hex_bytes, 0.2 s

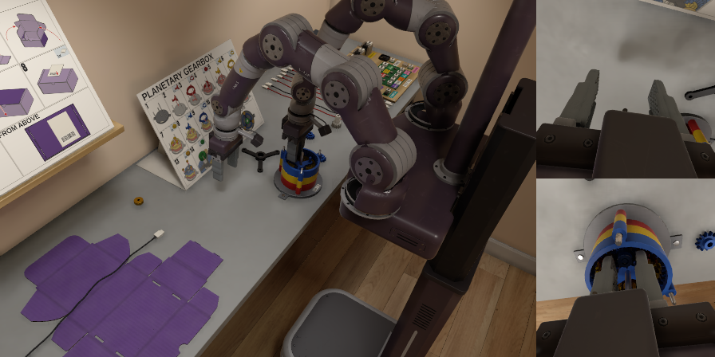R 141 854 1048, 1 100 -1, 53 0 85, 25. L -55 868 983, -1 100 1, 50 0 86, 61. Base. Camera 948, 5 67 74, 100 -7 0

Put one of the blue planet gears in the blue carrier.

800800800800809801AE08008008008008008005B2800800800
